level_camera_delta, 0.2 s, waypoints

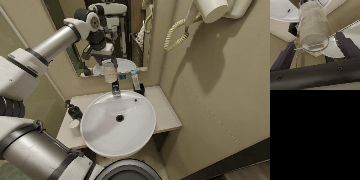R -148 262 503, 10 94 34, -96 0 28, 85. Base. Camera 649, 0 67 74, 100 0 0

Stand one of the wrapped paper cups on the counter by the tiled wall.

R546502535500501500498 B500500500
